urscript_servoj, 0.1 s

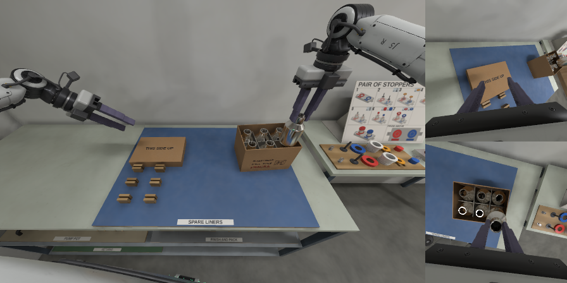R joints 101 23 -89 50 -86 101 14, 609 -229 1037, 0 0 -100, 23 -97 0, 35. L joints 100 74 -106 72 -49 65 -9, 547 430 971, 37 -52 -77, -6 -84 54, 66. Torso joints 361. Base. Head 9 45. Camera 151 13 1333, 70 11 -71, 15 -99 0
servoj([1.7566, 0.4032, -1.5497, 0.8657, -1.5004, 1.7568, 0.2426]) # right
rq_move(185) # right
servoj([1.7408, 1.2886, -1.8515, 1.2628, -0.8579, 1.1344, -0.1612]) # left
rq_move(124) # left
set_torso([0.361])
set_base([0.000, 0.000, 0.0000])
set_head([0.1536, 0.7871])

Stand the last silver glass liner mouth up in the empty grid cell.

servoj([1.7192, 0.4350, -1.5552, 0.9181, -1.5094, 1.7180, 0.2612]) # right
rq_move(205) # right
servoj([1.7398, 1.2878, -1.8515, 1.2611, -0.8570, 1.1344, -0.1627]) # left
set_base([0.000, 0.000, 0.0001])
